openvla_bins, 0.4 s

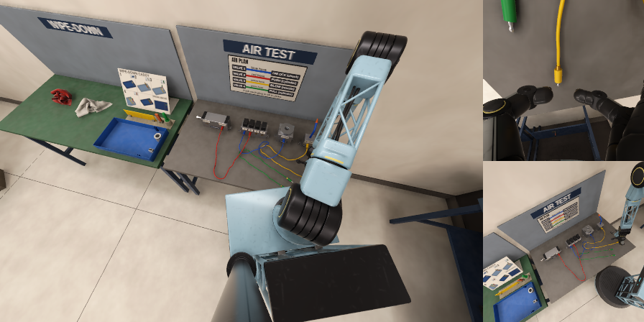R 457 96 1108, 22 48 85, 50 -80 33, 31, tips 0 -28 158, 30 124 157, 0 26 160, -30 123 159. Camera 1093, 0 -45 -89

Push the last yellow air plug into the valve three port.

123 142 148 122 124 127 52 128 128 128 128 128 128 128 128 128 128 128 128
